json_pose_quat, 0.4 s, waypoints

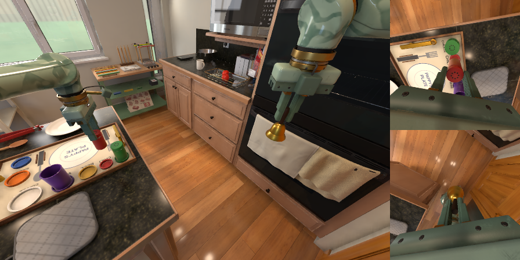R 407 -294 298, 0 0 -100, -34 -94 0, 14. L 584 267 175, -1 0 -100, -100 -9 1, 37. Base. Head -10 39. Camera 140 -15 503, 76 -13 -63, -17 -98 0
{"right": {"position": [0.407, -0.294, 0.298], "rotation": [0.001, 0.985, -0.174, -0.001], "gripper": 0.014}, "left": {"position": [0.584, 0.267, 0.175], "rotation": [0.002, 0.739, -0.674, -0.003], "gripper": 0.037}, "base": [0.000, 0.000, 0.000], "head": [-0.174, 0.681]}

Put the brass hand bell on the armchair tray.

{"right": {"gripper": 0.000}, "left": {"position": [0.577, 0.282, 0.127], "gripper": 0.000}}
